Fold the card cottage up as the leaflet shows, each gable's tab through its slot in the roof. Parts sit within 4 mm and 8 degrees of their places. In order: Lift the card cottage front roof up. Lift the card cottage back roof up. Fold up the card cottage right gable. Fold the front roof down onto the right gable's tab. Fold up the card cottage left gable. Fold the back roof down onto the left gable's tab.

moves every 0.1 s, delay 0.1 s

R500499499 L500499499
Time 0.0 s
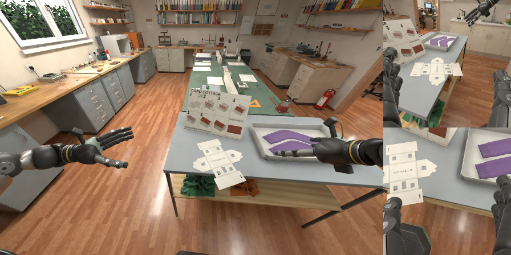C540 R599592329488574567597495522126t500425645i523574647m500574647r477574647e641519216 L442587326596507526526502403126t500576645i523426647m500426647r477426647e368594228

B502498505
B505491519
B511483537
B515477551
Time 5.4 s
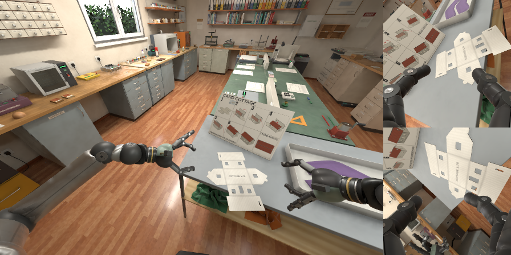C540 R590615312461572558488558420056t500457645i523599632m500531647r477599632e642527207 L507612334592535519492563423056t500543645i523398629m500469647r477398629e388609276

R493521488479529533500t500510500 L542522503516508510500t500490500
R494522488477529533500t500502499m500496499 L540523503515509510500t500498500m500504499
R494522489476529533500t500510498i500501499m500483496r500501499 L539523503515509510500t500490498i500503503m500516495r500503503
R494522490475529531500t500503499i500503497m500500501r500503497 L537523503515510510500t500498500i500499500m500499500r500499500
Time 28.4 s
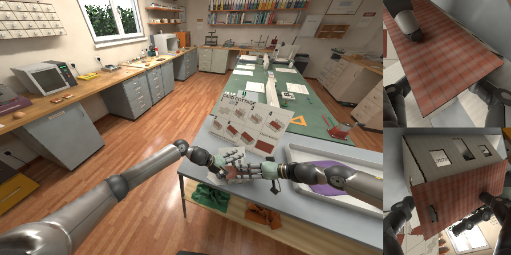C540 R569643342436561547424458451089t500446645i523598634m500553646r477598633e648566246 L551651346576564510450568446037t500528644i523399630m500472646r477399630e433616300

Rr500502498
L498505497
Rm500497501 L498501497
R499503499i500502498r500503497 L496496497t500519503
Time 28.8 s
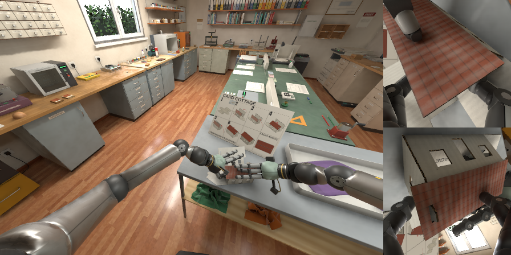C540 R569643342436561547424458451090t500446645i523598633m500553646r477597634e648566246 L551650345576564510450568446039t500529645i523399630m500472646r477399630e433616300

Rt500501500i500501499m500495501r500502498 L492491496
R498503499t500504501i500499500m500492501r500501499 L486490497t500513501
Rt500505501i500499501m500489501r500499500 L481490498501501500500t500507500
R499503499i500498501r500499501 L477491498503502500500t500495499
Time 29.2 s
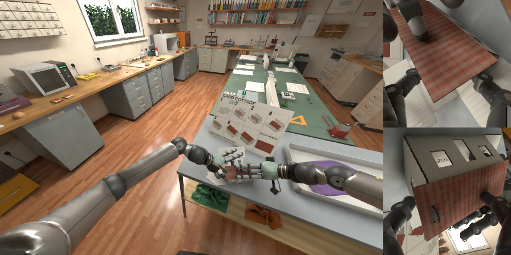C540 R569643341436561547424457451087t500447645i523595636m500552647r477595636e647567246 L547647344576565510449567446054t500544647i523399630m500472646r477399630e428615300

Rt500504500i500499501r500499501 L475493497505504501500t500487498
R500501498 L474496496508507502500t500487498
Ri500498501m500498500r500502499 L475499497512510502500t500490498
R499501499i500502499r500503498 L475502497515511502500
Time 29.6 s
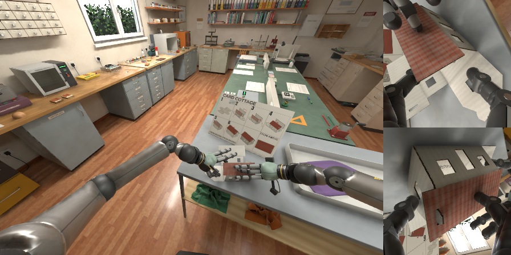C540 R569644341436561547423458451077t500451645i523594637m500546647r477593637e648567246 L537644343575565510444571458044t500534645i523399630m500472646r477399630e419613298

R499501500t500497500m500503500r500504497 L474503497515512503500t500497500
Ri500509492m500506499r500507494 L474503497515512503500
Rt500495499i500508493m500508499r500508493 L476502497515511503500
Rm500505499r500504497 L480502497512509502500
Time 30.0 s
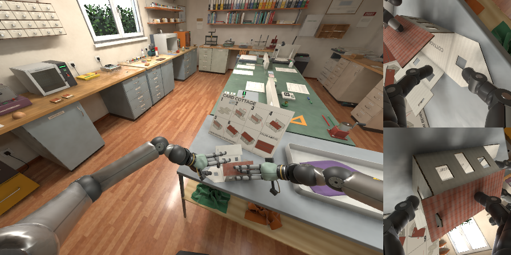C540 R569644341437562547423458451083t500449645i523599632m500550647r477598633e648567246 L525646342573567513434575489040t500530645i523399630m500472646r477399630e409610295

Rm500502500r500504496 L484502498509507502500
Rt500499500r500503497 L491501498505504501500
hold
hold
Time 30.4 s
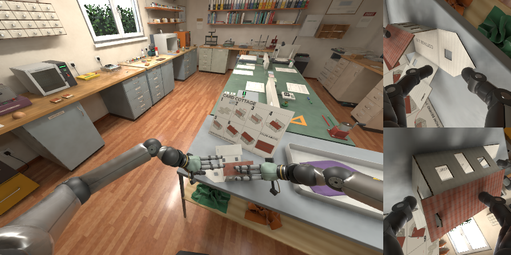C540 R569644341437562547423458451088t500446645i523602629m500552646r477602630e648567246 L521647341573567514433574499040t500530645i523399630m500472646r477399630e405609293

hold
R499496502498500502500 L498500501
R499492506497501505500 L497500502
R498490509495501507500 L496499503
R497490511494501509500 L495499504500499501500
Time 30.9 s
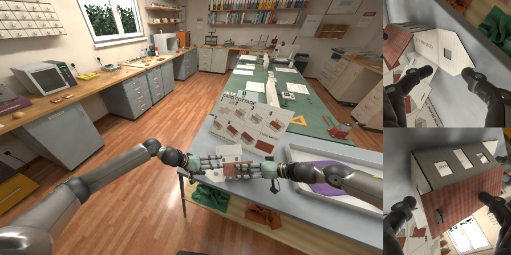C540 R569642343434560545425453454088t500446645i523602629m500552646r477602629e647567248 L520647342573567514433574499040t500530645i523399630m500472646r477399630e405609293

R497491511494502508500 L495499505
R497493509495503505500 L496500505500499500500
R496496506497503503500 L496500503
R496500503498503501500 L496499502500499500500
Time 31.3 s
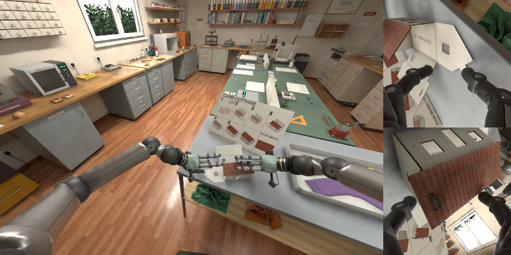C540 R568639348430557542429442461088t500446645i523602629m500552646r477602629e646568251 L519647344573567514432573498040t500530645i523399630m500472646r477399630e404608293

R496502501
R497503499
R498503499
R498503499
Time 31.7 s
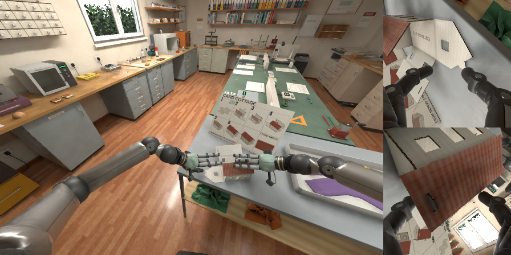C540 R567640348430557543428441463088t500446645i523602629m500552646r477602629e646569252 L518647345572567515432573498040t500530645i523399630m500472646r477399630e404608294

R498502499500500499500
R498502499
hold
hold
